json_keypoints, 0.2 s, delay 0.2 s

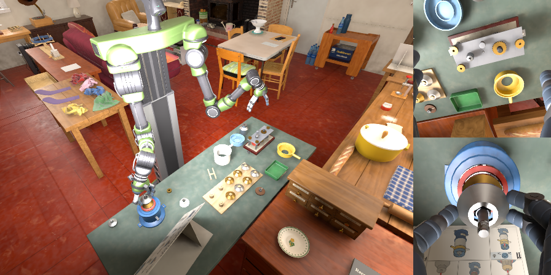R 361 -422 936, -2 0 -100, -25 97 1, 51, tips 0 -35 145, 12 34 147, -12 34 146. L 385 480 1067, 0 0 -100, 34 94 0, 126, tips 0 75 145, 12 -74 147, -12 -74 147. Base. Camera 1036 -610 1875, -55 51 -66, 70 72 -3
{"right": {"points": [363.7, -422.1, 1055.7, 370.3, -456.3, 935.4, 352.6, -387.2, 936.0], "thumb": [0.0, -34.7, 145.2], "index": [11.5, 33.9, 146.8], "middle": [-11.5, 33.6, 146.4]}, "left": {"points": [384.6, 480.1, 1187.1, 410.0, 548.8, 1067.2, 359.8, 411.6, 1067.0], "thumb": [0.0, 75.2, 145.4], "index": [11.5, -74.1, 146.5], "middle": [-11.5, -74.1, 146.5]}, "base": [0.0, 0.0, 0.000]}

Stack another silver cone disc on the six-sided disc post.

{"right": {"points": [364.1, -422.3, 1052.0, 368.3, -449.3, 931.8, 354.2, -394.3, 932.3], "thumb": [0.0, -30.3, 144.5], "index": [11.5, 30.9, 145.9], "middle": [-11.5, 30.4, 145.8]}, "left": {"points": [384.6, 480.1, 1187.1, 410.0, 548.8, 1067.2, 359.9, 411.6, 1066.9]}, "base": [-0.1, 0.1, 0.000]}
